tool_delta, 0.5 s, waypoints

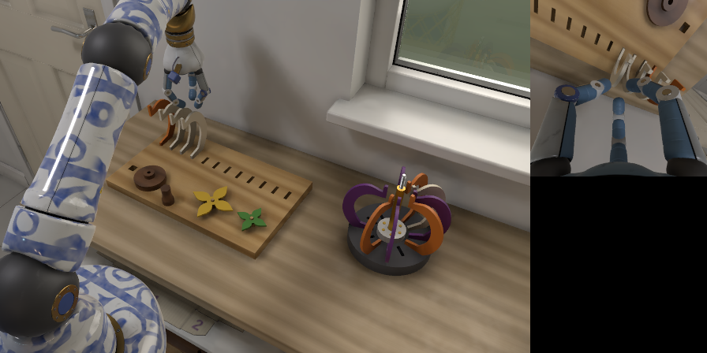R -187 636 955, 1 100 1, -82 0 57, 24, tips 0 -20 147, 17 10 146, -17 10 146. Base. Camera 816, -1 68 73, 100 2 0

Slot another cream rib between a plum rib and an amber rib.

R500505509500499494501t500499501i500500500m501500500 B500500500
